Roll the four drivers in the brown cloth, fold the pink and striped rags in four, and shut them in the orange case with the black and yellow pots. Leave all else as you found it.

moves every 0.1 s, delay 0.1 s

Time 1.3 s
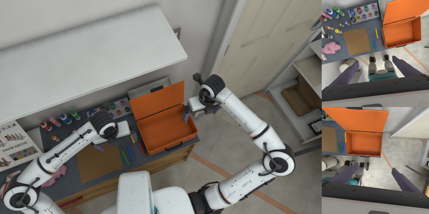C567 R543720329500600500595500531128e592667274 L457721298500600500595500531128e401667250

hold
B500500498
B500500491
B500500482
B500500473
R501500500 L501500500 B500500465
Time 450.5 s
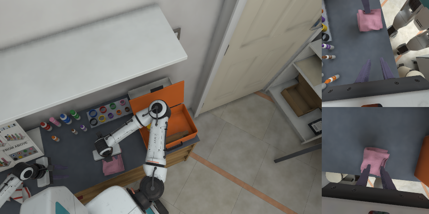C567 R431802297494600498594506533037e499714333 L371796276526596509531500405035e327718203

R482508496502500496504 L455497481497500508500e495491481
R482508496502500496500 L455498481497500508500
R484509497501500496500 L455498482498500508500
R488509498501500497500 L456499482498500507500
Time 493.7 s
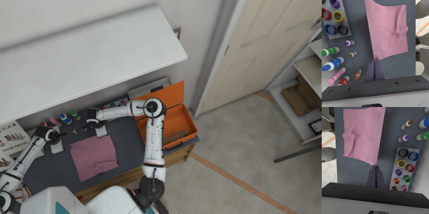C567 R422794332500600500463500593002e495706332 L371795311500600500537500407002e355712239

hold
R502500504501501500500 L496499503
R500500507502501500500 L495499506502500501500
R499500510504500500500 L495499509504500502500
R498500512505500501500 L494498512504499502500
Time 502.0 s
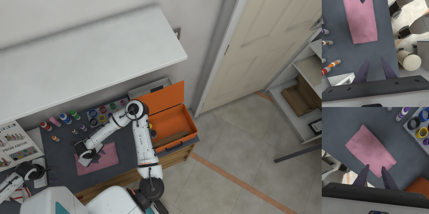C567 R414800298501600505558496581047e475707330 L359794273499600505530505405045e331701206

R475499497499516501504 L471496487499500500504e494499481
R473499497499517501500 L470497486499500500500e494498480
R473499497499517501500 L468497486
R472499497499516501500 L466498485499499500500
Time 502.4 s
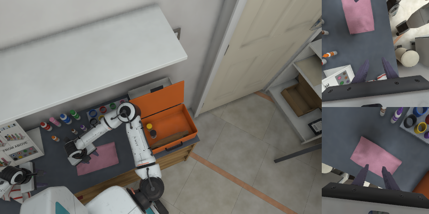C567 R403800297501600503577497564051e466708328 L347793267499600503530503405049e328701197

R471499496499516501504 L465498484498500500504
R469499496499516501500 L465498484
R470500496499516501500 L465499484499500500500e497502483
R475500497499513501500 L471500487
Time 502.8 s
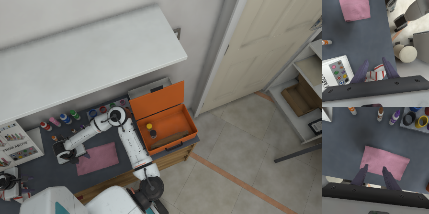C567 R391799295501600501590499543055e456710324 L332792260500600501530501405053e326703188

R482500498499509501500e489499493 L480500491499500500500
R491500500500504501500 L490500495
hold
hold
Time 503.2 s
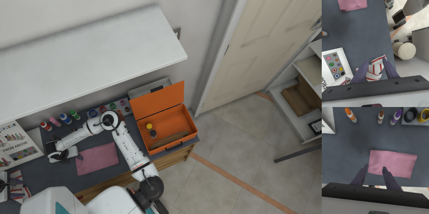C567 R383799294500600500595500530055e450710320 L323792256500600500530500405053e325704184

hold
R498510499
R497521499500500499500
R496529498500500498500 L499500500
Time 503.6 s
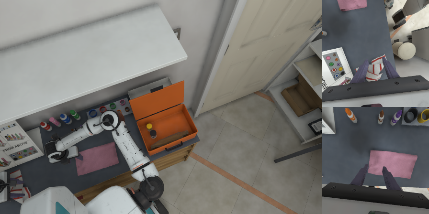C567 R382801294500600500595500530055e449711320 L323792256500600500530500405053e325704184

R495532498501500498500
R496530498
R498525500501500499500
R499519500
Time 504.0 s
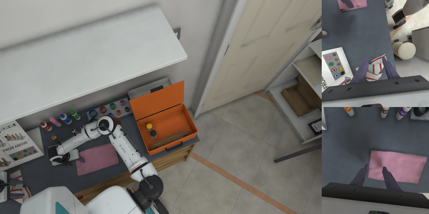C567 R381814293503600501595497530055e444719317 L322792256500600500530500405053e325704184

R499515500
R500511500e497504498
R500508500e497502498
R500504500
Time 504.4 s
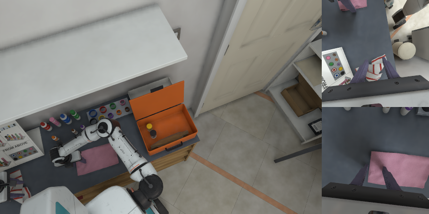C567 R380821293504600501595496530055e443723316 L322792256500600500530500405053e325704184

R501502500500500500496
R502502500 L500500501
R503502501500500499494
R504502501
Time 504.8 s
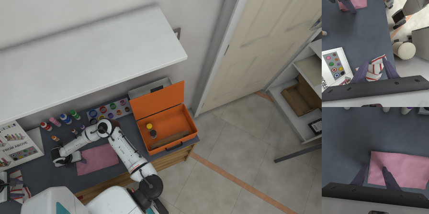C567 R380821293503600501595497530055e443723316 L322792256500600500530500405053e325704184

R505502501500500498494
R506502502
R506502502501500498494
R507502502
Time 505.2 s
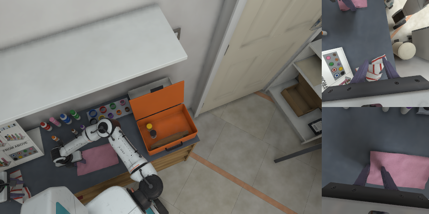C567 R381821293504600501595496530044e443723316 L322792256500600500530500405053e325704184

R507502502500500498494
R507502502500500497500
R507502502501500497494
R508502502501500497500
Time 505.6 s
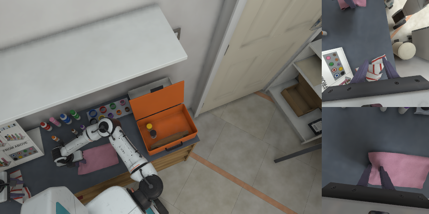C567 R383821294505600501595495530033e444723317 L322792256500600500530500405053e325704184

R508501502501501497494
R508501502501501497500
R507501502501500497494
R507500502
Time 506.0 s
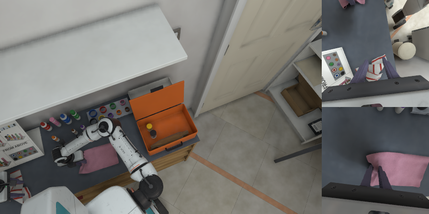C567 R385821294507600502595492529021e444723317 L323792256500600500530500405053e325704184

R506500502500500499494
hold
R501501502500500500496
hold
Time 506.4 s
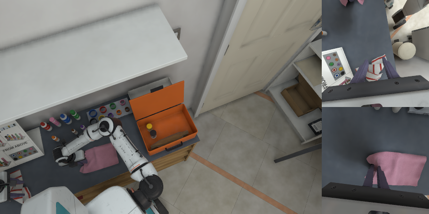C567 R387821295509600503595491529013e445723318 L323792256500600500530500405053e325704184

hold
R501498501 L500500500
R501495501500500501497
R501491501500500502497
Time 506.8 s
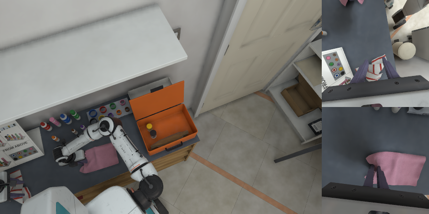C567 R387820295509600503595491529011e445722318 L322792256500600500530500405053e325704184

R502489500499500502497
R502488501499500503497
R502489501499500503497
R502491500499500502497
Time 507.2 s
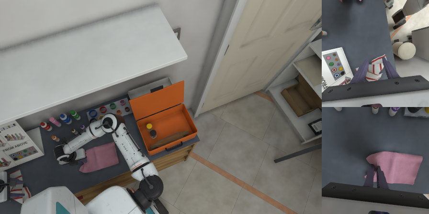C567 R388816296505600502595495530010e449720320 L322792256500600500530500405053e325704184

R501494500
Re500496500
R500499500
hold
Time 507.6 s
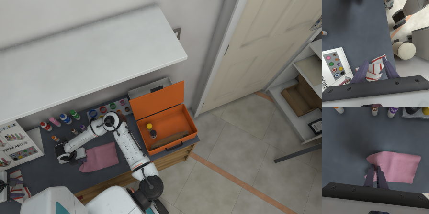C567 R388814296503600501595496530010e451718321 L322792256500600500530500405053e325704184

hold
hold
R503496501500500502500
R506491502499500504500
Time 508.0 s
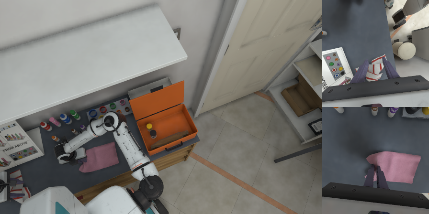C567 R389814296503600501595497530010e450717321 L322792256500600500530500405053e325704184

R510487503498500506500
R514486504498500507500
R516488505497500508497
R516490505497500508500
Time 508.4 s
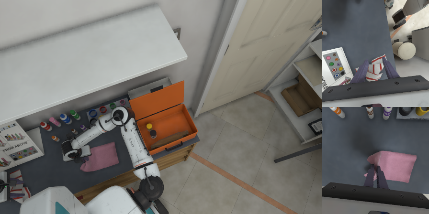C567 R394808297494600498595507530010e460714326 L322792256500600500530500405053e325704184

R517492505497500508500
R518493506497500509500e541496509
R519495506497500509497
R520498505497500509500
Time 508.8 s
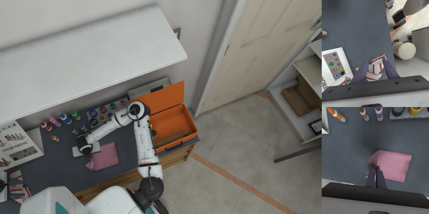C567 R401805300480598494593521529004e477712331 L322792256500600500530500405053e325704184

R519502505497500509500
R519505506497500509504
R518508506497500509500
R518509505497500509500
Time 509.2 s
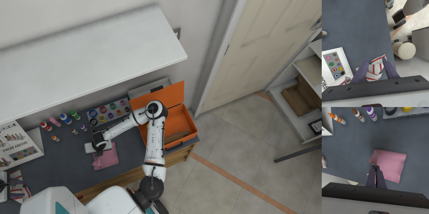C567 R409806302467594489589535528004e496715333 L322792256500600500530500405053e325704184

R517510504498500507500
R516512504499500506500
R514515504499500505500
R513516504498500505500
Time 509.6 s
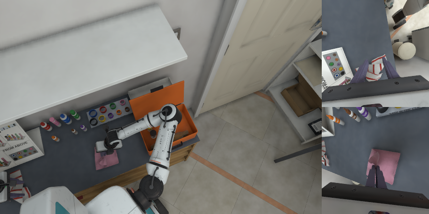C567 R417810304457589487585545527004e511721331 L322792256500600500530500405053e325704184

R511514504498500504500
R507509503
R503504501500500501500
R501502500
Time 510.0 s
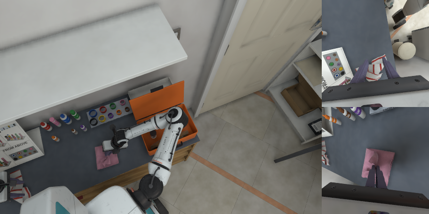C567 R420815306453587485583550526004e519724329 L323792256500600500530500405053e325704184

hold
hold
R500500500500500500510
R500500500500500500508
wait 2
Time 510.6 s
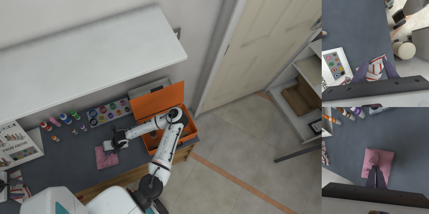C567 R421816306452587485583550526004e519724328 L322792256500600500530500405053e325704184

R499500500
hold
R500500500500500499512
R502500501501500495500
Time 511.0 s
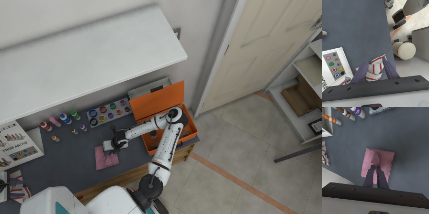C567 R420816306453587485583550526012e519724329 L322792256500600500530500405053e325704184

R504500501503500491524e484493506
R505501502504500489500e480491507
R507501502504500487512e478490507
R508500503504500487500
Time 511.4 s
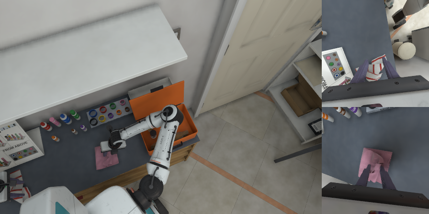C567 R422816306465593489589537528046e513722330 L322792256500600500530500405053e325704184

R509500503504500487508
R510500503504500487500
R509499503503500489500
R509499502503500491500
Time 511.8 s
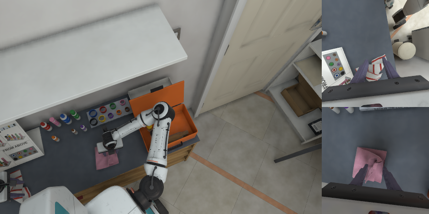C567 R426816308483598495594518530056e503718333 L322792256500600500530500405053e325704184

R508499502502500493500
R505500501501500496500
hold
hold
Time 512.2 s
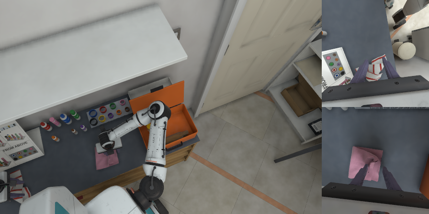C567 R429816308491600497595509530056e499717333 L322792256500600500530500405053e325704184

hold
R502500500500500499500
R505501499
R508501500500500499500
R511501500500500499500
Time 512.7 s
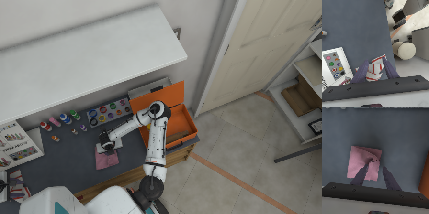C567 R430816308492600497595508530056e499717333 L322792256500600500530500405053e325704184

R511501501501500498500
R510500501
R511500502
R512499503500500498500
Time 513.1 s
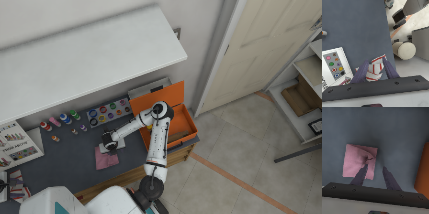C567 R435816309494600498595506530056e502717333 L322792256500600500530500405053e325704184

R511498503e504495498
R508497503501500499500e504495498
R505496501501500499500
R502494500500500498500
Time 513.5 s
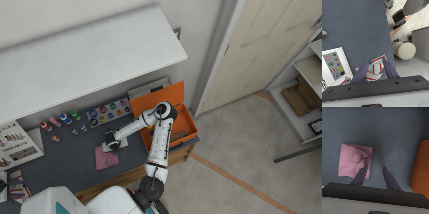C567 R439815310496600499595504530056e506716332 L322792256500600500530500405053e325704184

R498492500500500498500
R496490500501500498500
R496491499501500498500
R496494499
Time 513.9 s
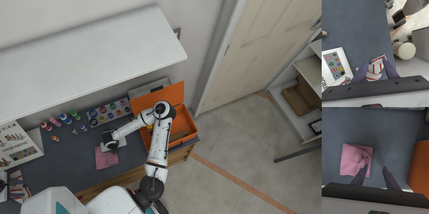C567 R438812310499600500595501530056e504714332 L322792256500600500530500405053e325704184

R498497499
hold
R500500500
hold
R499500499
R496501495500500499500
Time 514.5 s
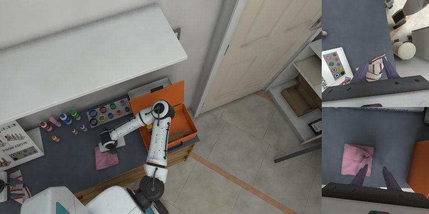C567 R438810310500600500595500530056e503713332 L323792256500600500530500405053e325704184

R492503490500500498500
R489505486501500497500
R488507484501500496500
R491508487501500497500
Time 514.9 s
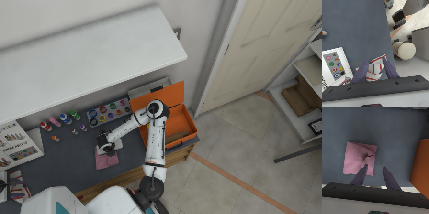C567 R435812306503600501595497530056e496713333 L323792256500600500530500405053e325704184

R495509492501500498500
R498511496
R500512497500500499500
R500511499
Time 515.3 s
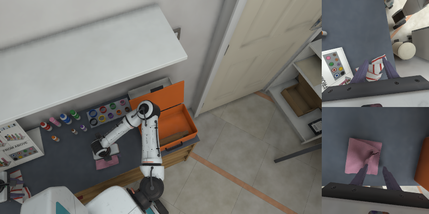C567 R432816302506600502595493530056e487715333 L323792256500600500530500405053e325704184

R500508500
R500505500
R500503500
hold
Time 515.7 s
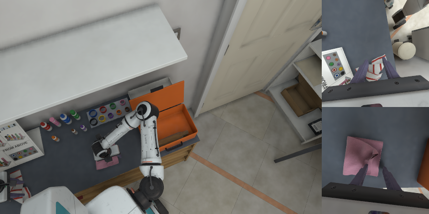C567 R432819301507600502595493530056e485718333 L323792256500600500530500405053e325704184

hold
hold
R502501501e500497500
R504501502
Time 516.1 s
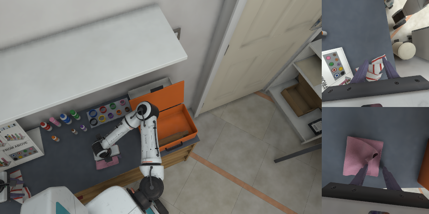C567 R432819301507600502595493530056e485718333 L323792256500600500530500405053e325704184

R507501503
R508501503
R509501503
R509501503
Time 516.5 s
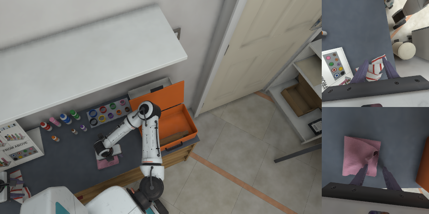C567 R434820302506600502595493530056e488717333 L322792256500600500530500405053e325704184

R509501503
R509501504
R509501504
R509500504
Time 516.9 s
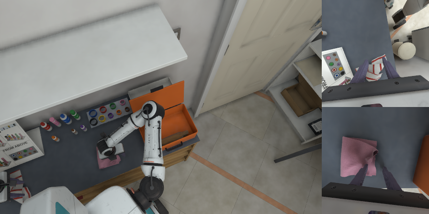C567 R438820304506600502595494530056e492717333 L322792256500600500530500405053e325704184

R509500503
R509499503
R508497503
R506494503
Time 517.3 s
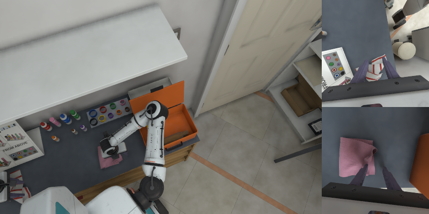C567 R441819305507600502595493530056e496717333 L322792256500600500530500405053e325704184

R503490504
R502487503
R501489502
R501492502
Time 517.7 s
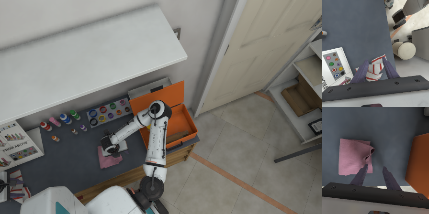C567 R443815306507600502595493530056e500715333 L322792256500600500530500405053e325704184

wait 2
R500500500
hold
R499500500500500500497
R493500502500500501500e493498500
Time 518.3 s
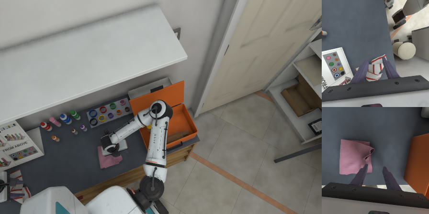C567 R443813307507600502595493530056e501714332 L322792256500600500530500405053e325704184

R485500504499500502494e491497501
R479500506499500503500
R477501506499500503494
R480501505499500503494
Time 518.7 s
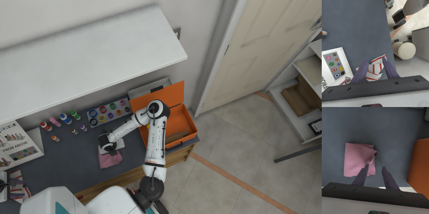C567 R437813308504600501595495530050e497713333 L322792256500600500530500405053e325704184

R485501504499500503496
R492503502
R497506501500500502500
R499510500
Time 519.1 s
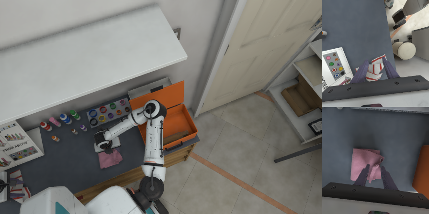C567 R431814310501600500595499530043e494714333 L323792256500600500530500405053e325704184

R500512500
R500511500
R500508500
R500505500
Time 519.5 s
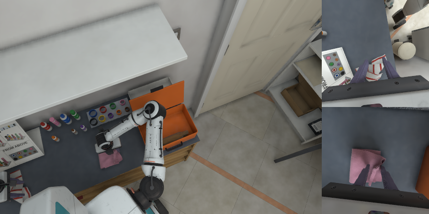C567 R430818310500600500595500530043e493717333 L322792256500600500530500405053e325704184

R500502500500500500494
R501501501
hold
R502500500
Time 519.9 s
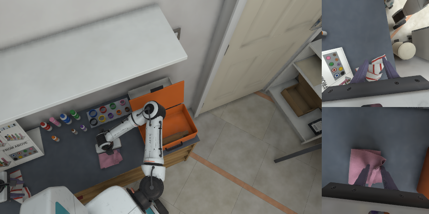C567 R431820310500600500595500530043e493718333 L322792256500600500530500405053e325704184

R502499500
R502500501500500500494
R502500501
R503500501500500500494
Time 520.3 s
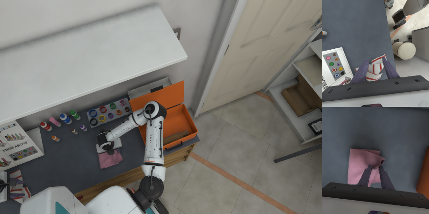C567 R431820310500600500595500530031e494718333 L322792256500600500530500405053e325704184

R503500501
R502500501500500500494
R502500501
R502500500500500500494
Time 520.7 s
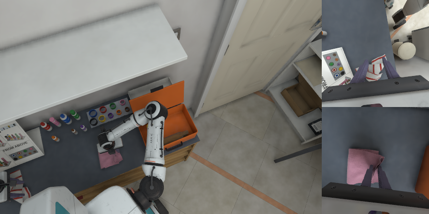C567 R432820311500600500595500530019e495718333 L323792256500600500530500405053e325704184

R502500500
R501500500500500500496
hold
R500500500500500500497
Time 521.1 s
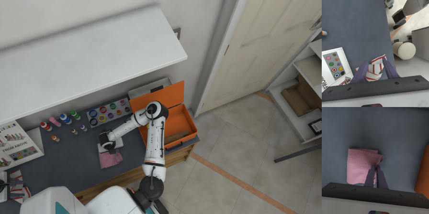C567 R433820311500600500595500530009e496718333 L322792256500600500530500405053e325704184

hold
R500500500500500500497
R500499500
R499497500e498494500
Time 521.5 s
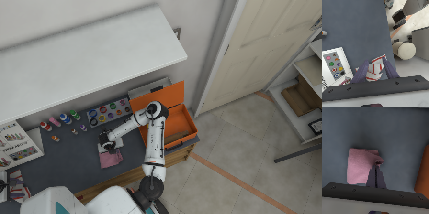C567 R433820311500600500595500530003e496718333 L322792256500600500530500405053e325704184

R497494500500500500504e497492500
R496490499e496495499
R496488498
R496487498
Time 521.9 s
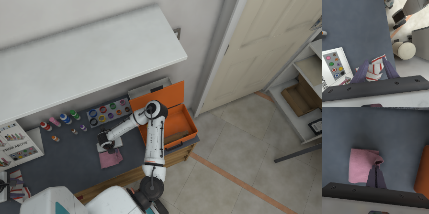C567 R432817311500600500595500530003e495715333 L322792256500600500530500405053e325704184

R495488499
R496491499
R498494499
R499497500
